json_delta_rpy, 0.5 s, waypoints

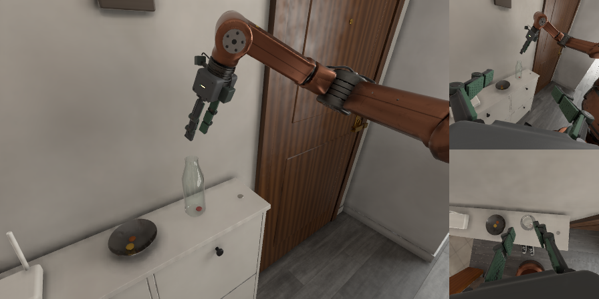R 590 -495 336, 39 -18 -90, -42 -91 0, 49. L 589 71 438, -2 -96 -26, -98 7 -17, 138. Camera 413 71 574, 15 -88 -46, -98 -17 0

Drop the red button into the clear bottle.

{"right": {"position": {"x": -1.5, "y": 1.2, "z": 1.9}, "rotation": {"roll": 0.1, "pitch": 0.2, "yaw": 0.7}}, "left": {"position": {"x": 0.0, "y": 0.0, "z": 0.1}}}
